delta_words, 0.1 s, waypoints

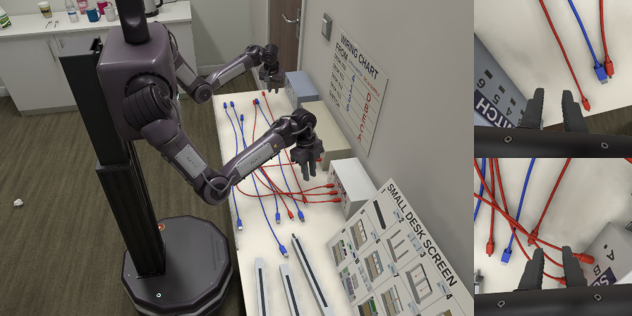R 214 860 893, 15 97 -20, 79 0 62, 23. L 134 859 1479, 10 97 24, -93 0 37, 23. Base. Camera 1699, -3 65 76, 100 4 0

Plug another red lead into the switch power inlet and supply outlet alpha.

R left 14 down 2 away 18 cw 13 L left 18 down 1 away 46 ccw 13 B501500500
